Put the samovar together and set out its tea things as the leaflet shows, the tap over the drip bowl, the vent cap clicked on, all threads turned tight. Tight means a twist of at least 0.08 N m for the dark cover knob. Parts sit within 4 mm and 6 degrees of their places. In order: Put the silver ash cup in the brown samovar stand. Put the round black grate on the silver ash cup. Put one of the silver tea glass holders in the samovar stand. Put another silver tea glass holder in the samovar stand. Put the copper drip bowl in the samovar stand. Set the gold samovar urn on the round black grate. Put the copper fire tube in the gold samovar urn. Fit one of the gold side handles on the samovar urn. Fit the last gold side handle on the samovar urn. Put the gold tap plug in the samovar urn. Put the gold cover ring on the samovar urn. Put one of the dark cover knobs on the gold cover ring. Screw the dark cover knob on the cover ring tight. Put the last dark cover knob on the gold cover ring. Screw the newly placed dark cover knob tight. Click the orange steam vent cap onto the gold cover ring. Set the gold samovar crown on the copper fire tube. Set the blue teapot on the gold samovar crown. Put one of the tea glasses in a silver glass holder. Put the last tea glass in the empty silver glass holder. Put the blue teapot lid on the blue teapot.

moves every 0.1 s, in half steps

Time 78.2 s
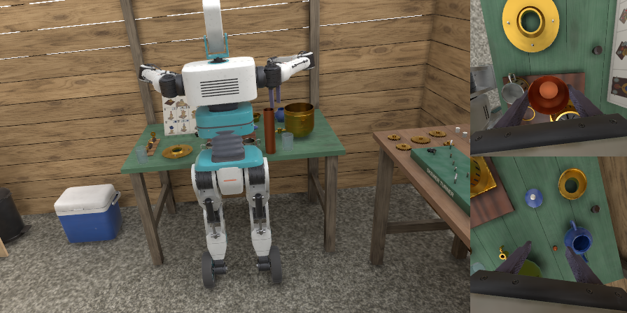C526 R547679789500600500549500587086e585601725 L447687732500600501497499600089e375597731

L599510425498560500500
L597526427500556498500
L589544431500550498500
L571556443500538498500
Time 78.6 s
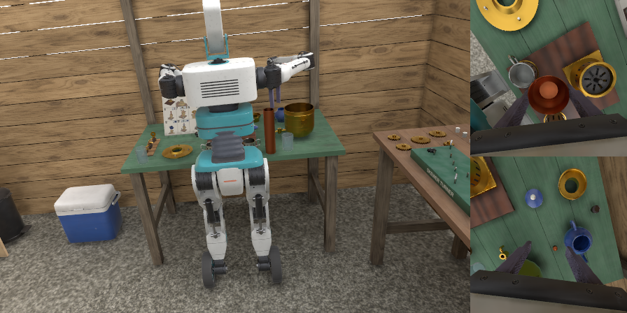C526 R547679789500600500549500587086e585601725 L468692716499600501538500592089e401602741

L550560459498526498500
L528550478498514498500
L510534492
L502516500
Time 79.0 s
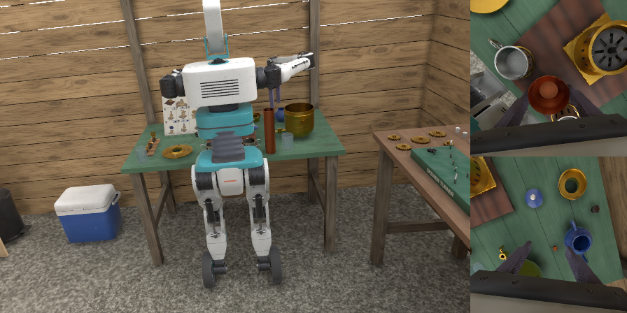C526 R547679789500600500549500587086e585601725 L475703710500600500550500587089e411611741

L500504500
hold
hold
L500500502502500500500
L500502502502500502500
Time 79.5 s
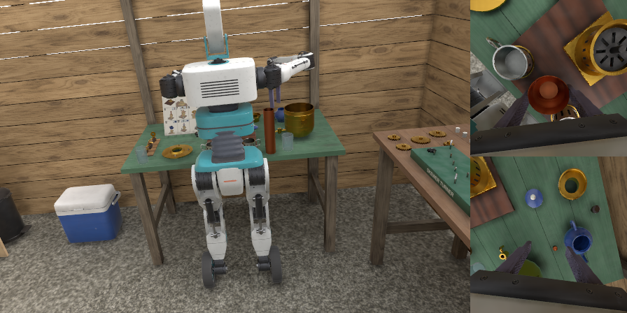C526 R547679789500600500549500587086e585601725 L475704711500600500550500587089e411611741

L500504500502500504500
L500506500502500504500
L500506502
L498506502
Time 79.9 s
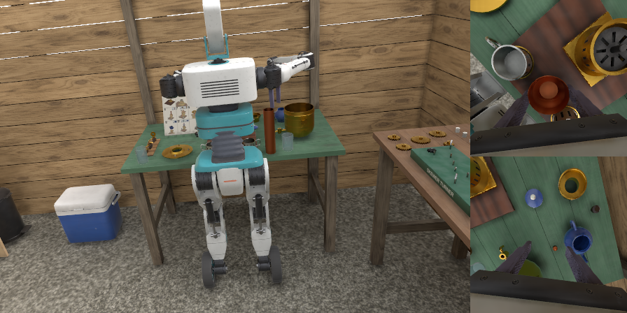C526 R547679789500600500549500587086e585601725 L475705711498600501550500587089e413612741

L498508500
L500510500
L502510500
L500508498
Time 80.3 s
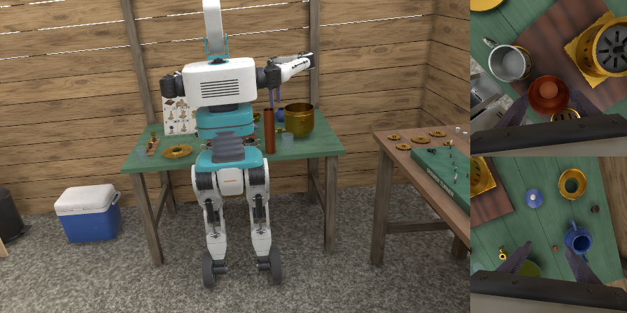C526 R547679789500600500549500587086e585601725 L475707711498600501550500587089e413613741

L500506498
hold
hold
L500500500
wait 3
L500500500500500500513
hold
hold
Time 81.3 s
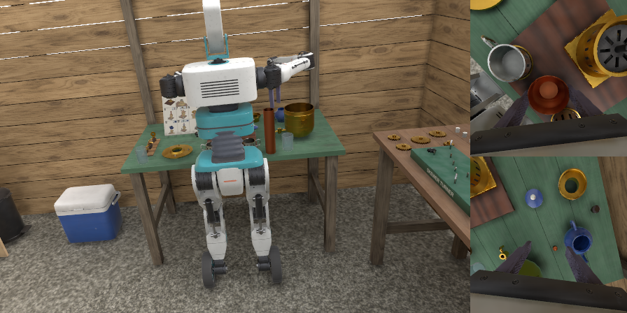C526 R547679789500600500549500587086e585601725 L475708711498600501550500587089e413613741

hold
hold
hold
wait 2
R502494488500500500492 L500488500
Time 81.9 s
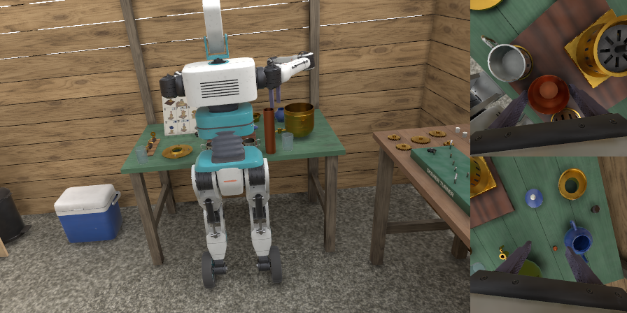C526 R547679789500600500549500587086e585601725 L475708711498600501550500587102e413613741

R506484472500502500460 L500474500
R511468446500506500500 L502454498
R517458420500510500460 L500442500
R523450398500518502460 L486448506
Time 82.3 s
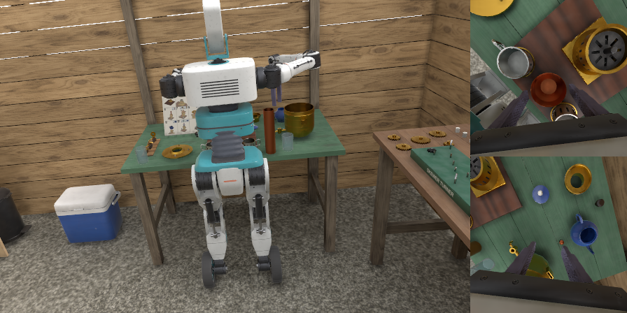C526 R549674780500600500552500585065e594599717 L475700711498600501550500587102e412608741

R527450384498526502480 L470462516
R529460376498532500500 L442468531
R533472376498532500500 L416470543
R531482384498526500500 L397472549500492502500
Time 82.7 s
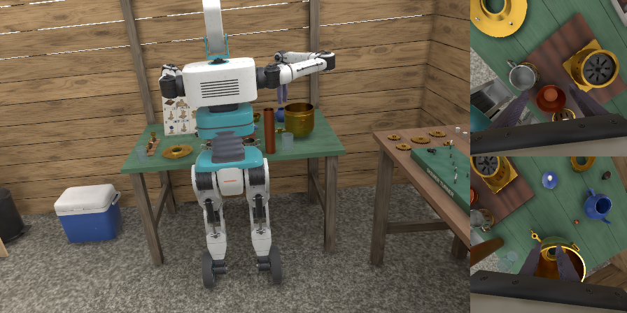C526 R557664752500600501570499572034e607598695 L463691717498600501550500587102e396601740

R529488398496520500500 L387476549500482502500e365466453
R521492428496514500500e517506432 L382478547500464500500e365470435
R512496456498508500500 L378480543502444500500e367478419
R506498480 L376482537502430500500e379490405
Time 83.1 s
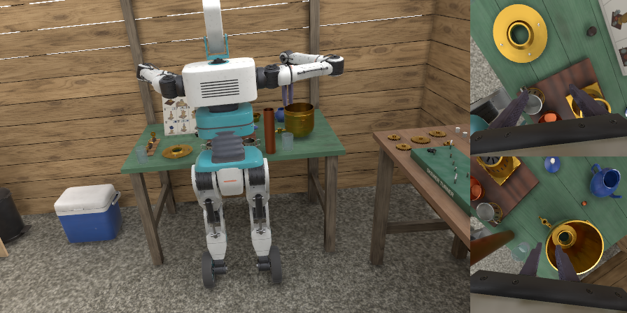C526 R561662736500600501577499564034e611600679 L438686727499600501525499597102e367595725

L374486531500422500500e387498391
L372486525500416500500e405506383
R500500500 L372488517500412500500e419510377
L370490511500412500500e435512375
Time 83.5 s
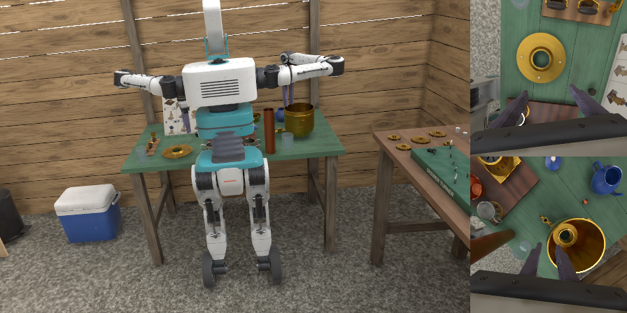C526 R562662735500600500577500563034e611600679 L410682732500600501464499593102e345596699

L370490505500414500500e451520375
L370490497500420502500
L372490491500426502500
L384490489500440500500
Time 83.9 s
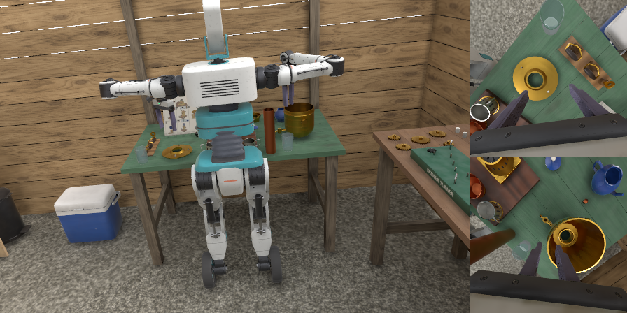C526 R562662735500600500577500563034e611600679 L386680731500600501421500561102e337601672

L402492487498456500500
L432494489498472502500
L460496492500484502500
L480498496
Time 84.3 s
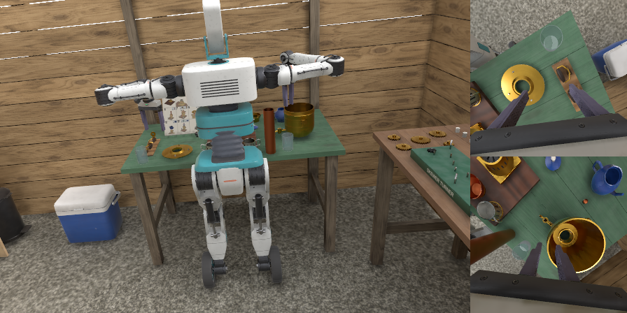C526 R562662735500600500577500563034e611600679 L367679728501600500406501534102e337604659

hold
hold
hold
hold
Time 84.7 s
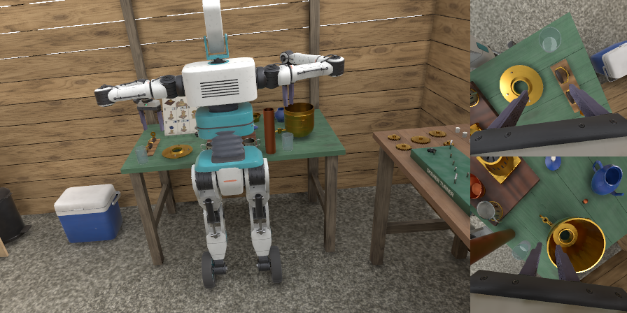C526 R562662735500600500577500563034e611600679 L366679728500600500406500534102e337604659

R500504500
R500508500
R500512498
R500520498
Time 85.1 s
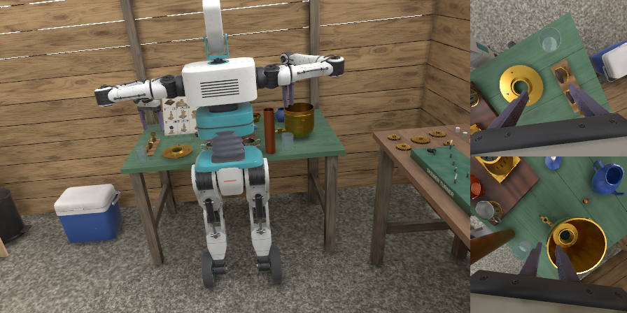C526 R562663735500600500577500563034e611600679 L366679728500600500406500534102e337604659

R500534500
R500546500
R500550500
R500552500
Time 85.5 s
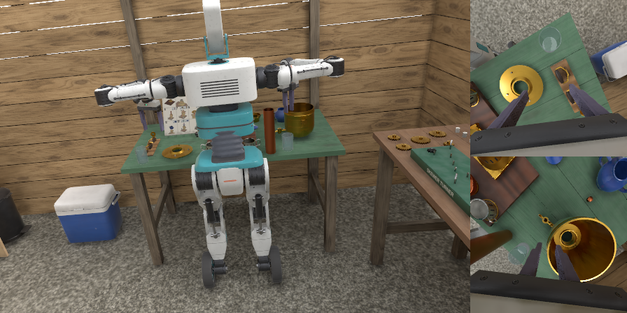C526 R562671735500600500577500563034e611601679 L366679728500600500406500534102e337604659

R500552500
R500550500
R500548500
R500546500
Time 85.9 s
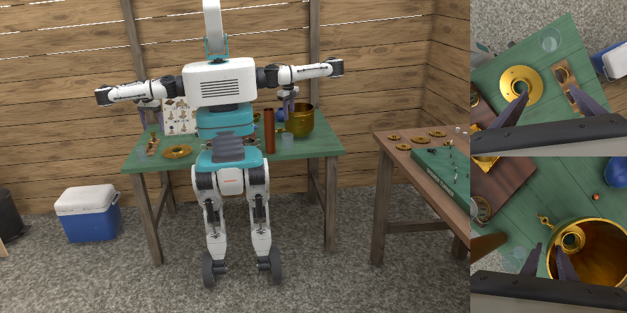C526 R562684735500600500577500563034e611602680 L366679728500600500406500534102e337604659

R500536500
R500524500
hold
R500502500
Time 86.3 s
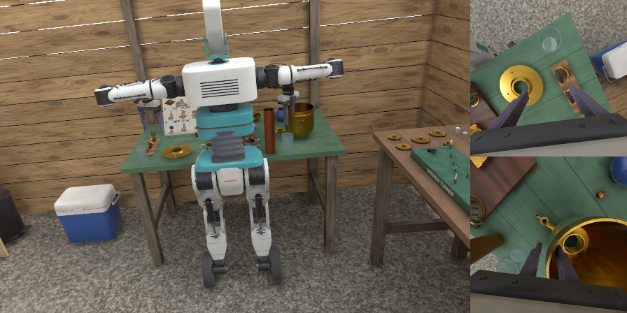C526 R562689735500600500577500563034e611603681 L366679728500600500406500534102e337604659

R500500500500500500466
hold
hold
hold
hold
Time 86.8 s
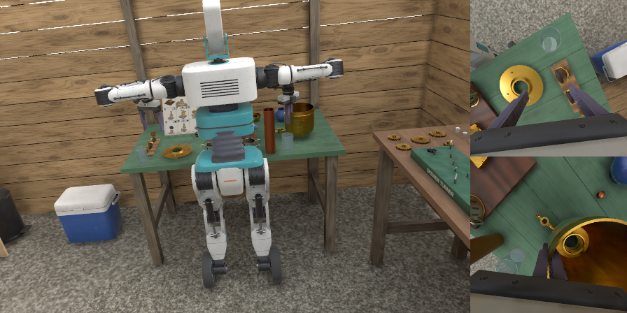C526 R562690734500600500577500563005e611603681 L366679728500600500406500534102e337604659

hold
hold
hold
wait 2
R500494502
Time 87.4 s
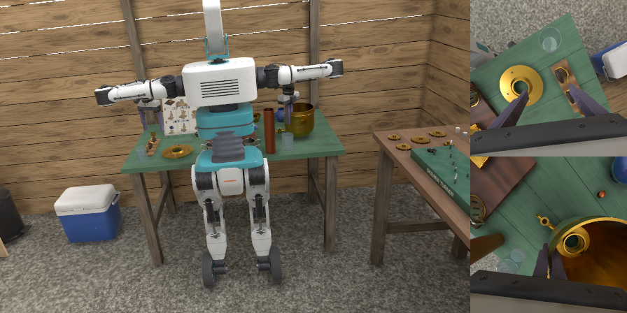C526 R562689735499600499577501563005e611603681 L366679728500600500406500534102e337604659

R500490502
R500480502
R498468502
R494462504504498496500
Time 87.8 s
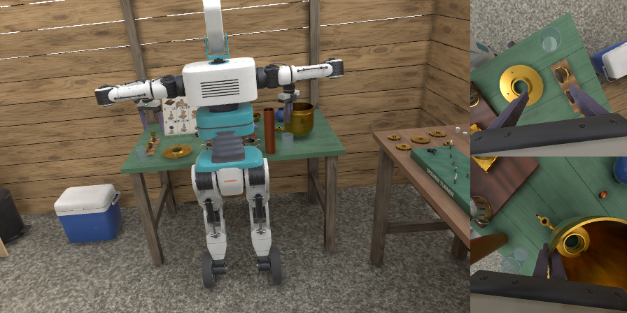C526 R561687734496600496577505563005e611603681 L366679728500600500406500534102e337604659

R486460506508494492500
R464446504508484492500
R444442505508476494500
R430444503508466494500e485484556 Le498500500
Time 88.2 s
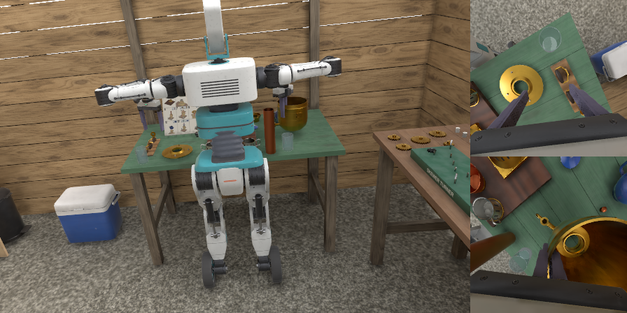C526 R554679735498600497570504571005e610602686 L366679728500600500406500534102e337604659

R426450501506460494500e481482566
R426448501508456496500e475478566
R424448499508454496500e469476570
R424450499508452496500e463472572
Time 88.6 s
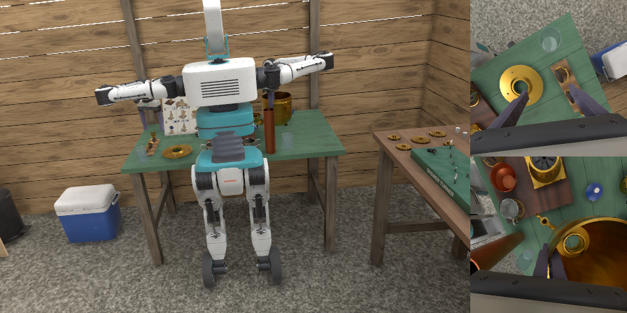C526 R535669734500600496539504592005e604598701 L366679728500600500406500534102e337604659

R424452497508450498500e459472568
R426454499510450498500e457472564 L498500500500500500500
R426456497510452498500e451474565
R422458497510452500500e443472563
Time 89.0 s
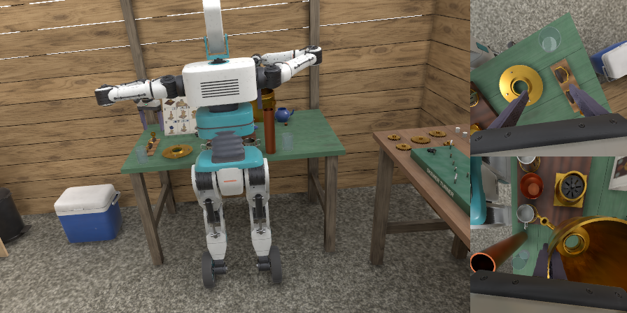C526 R519661732501600496502504600005e593593717 L366679729500600500406500534102e337604659

R418462497510452502500e437470559
R416468497510454502500e427476559 L500500498
R414476497508456502500e425480555
R414490499508460504500e422484547
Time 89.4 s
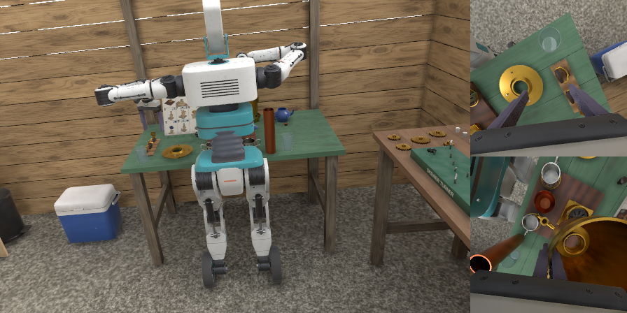C526 R503657731502600496471504595005e576589731 L366679729500600500406500534102e337604659

R416502499510466504500e426492541
R430514499510474504500e436504533
R444524503508482506500e452512523
R468522504508492506500e476510510
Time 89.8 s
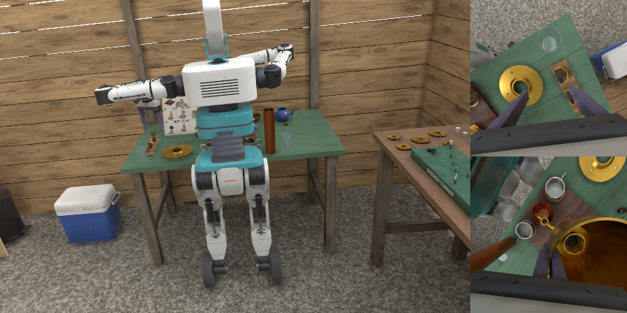C526 R486663730503600497449504586005e560590739 L366679729500600500406500534102e337604659

R486514504e494506502
R496502504e506502498
Re508496496 Le500506500
hold
